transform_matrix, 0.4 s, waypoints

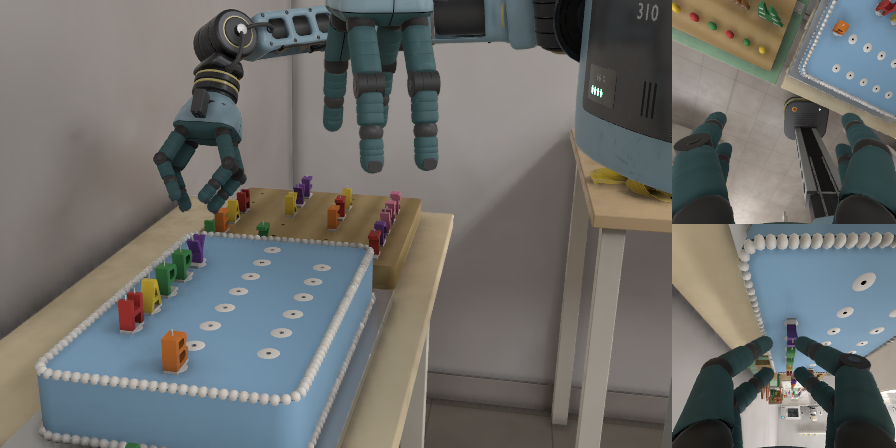R 569 -213 1014, 24 54 -81, -92 40 0, 22, tips 19 -19 131, 19 19 131, -19 19 131, -19 -19 131. L 452 224 1185, 0 0 -100, 0 -100 0, 112, tips 19 66 131, 19 -66 131, -19 -66 131, -19 66 131. Base. Camera 603 815 1314, -19 -93 -31, -98 20 1
right matrix: -0.322 -0.916 0.239 0.569 -0.738 0.401 0.543 -0.213 -0.593 -0.002 -0.805 1.014; gripper: 0.022; thumb: 0.019 -0.019 0.131; index: 0.019 0.019 0.131; middle: -0.019 0.019 0.131; ring: -0.019 -0.019 0.131
left matrix: 1.000 0.000 -0.003 0.452 0.000 -1.000 -0.001 0.224 -0.003 0.001 -1.000 1.185; gripper: 0.112; thumb: 0.019 0.066 0.131; index: 0.019 -0.066 0.131; middle: -0.019 -0.066 0.131; ring: -0.019 0.066 0.131
base: 0.000 0.000 0.000

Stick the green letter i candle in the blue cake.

right matrix: -0.323 -0.917 0.235 0.552 -0.740 0.400 0.541 -0.358 -0.590 0.000 -0.808 0.980; gripper: 0.021; index: 0.019 0.018 0.131
left matrix: 1.000 0.000 -0.002 0.452 0.000 -1.000 0.000 0.224 -0.002 0.000 -1.000 1.185
